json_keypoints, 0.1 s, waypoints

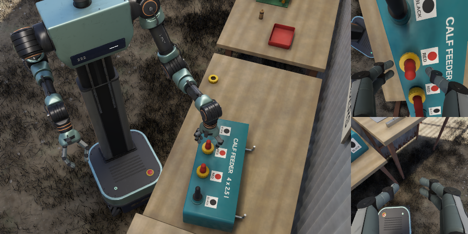R 331 -240 231, 64 -1 -77, -1 -100 0, 42, tips 0 -31 146, 12 29 147, -12 29 147. L 492 314 197, 0 0 -100, 81 58 0, 66, tips 0 42 145, 12 -41 147, -12 -41 146. Base. Camera 1270 -200 1685, -53 24 -81, 45 89 -3
{"right": {"points": [254.2, -238.6, 322.4, 331.8, -208.4, 230.6, 330.8, -270.7, 230.5], "thumb": [0.0, -30.6, 146.0], "index": [11.5, 28.9, 146.5], "middle": [-11.5, 28.8, 146.6]}, "left": {"points": [492.2, 314.7, 317.2, 526.8, 339.4, 197.0, 457.1, 289.2, 197.3], "thumb": [0.0, 42.3, 145.4], "index": [11.5, -40.9, 146.5], "middle": [-11.5, -40.6, 146.4]}, "base": [0.0, 0.0, 0.000]}

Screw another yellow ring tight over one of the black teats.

{"right": {"points": [254.0, -238.0, 322.6, 331.5, -207.9, 230.7, 330.7, -270.2, 230.7], "thumb": [0.0, -30.7, 146.0], "index": [11.5, 28.6, 146.4], "middle": [-11.5, 29.3, 146.5]}, "left": {"points": [492.1, 314.4, 321.2, 527.6, 340.8, 201.1, 456.2, 287.7, 201.3], "thumb": [0.0, 45.0, 145.4], "index": [11.5, -43.6, 146.5], "middle": [-11.5, -43.3, 146.5]}, "base": [0.1, 0.4, 0.000]}
